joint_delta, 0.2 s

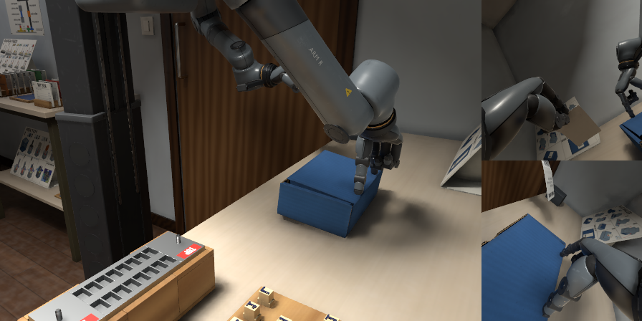R joints 68 41 -115 64 -6 23 80, 581 -84 82, 0 2 -100, 32 95 2, 68, tips 17 -12 122, 28 100 125, 6 43 75, -13 40 67. L joints -19 54 -42 131 90 41 -65, 435 151 212, 82 -20 -53, -52 12 -85, 0, tips 17 -36 123, 24 -49 124, 6 -49 125, -13 -47 121. Torso joints 818. Base. Camera 577 -831 376, -32 88 -34, 94 33 -1

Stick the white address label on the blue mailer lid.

R492479493461506510498485t501504501i499490502m500500500r500500500 L503498502498507497496500t501493498i500505498m500502499r500500500 B500500500
